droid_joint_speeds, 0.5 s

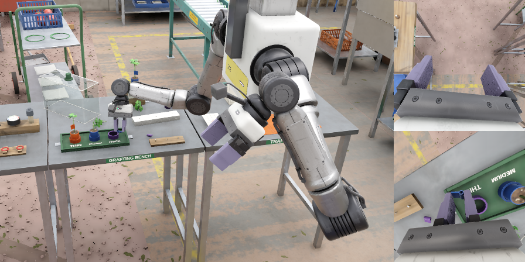R joints 5 17 18 89 36 -100 91, 427 -403 73, 9 34 -93, 97 -25 0, 20. L joints -11 57 63 140 -99 106 13, 301 482 527, 70 -1 -71, -9 -99 -7, 94. Torso joints 501. Camera 548 1211 1020, -23 -83 -51, -97 24 5

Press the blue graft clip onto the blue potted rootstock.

[0.08, -0.29, 0.51, -0.04, 0.19, 0.34, 0.45, 0.85, 0.00, 0.00, 0.00, 0.00, 0.00, 0.00, 0.00, 0.00, 0.000]
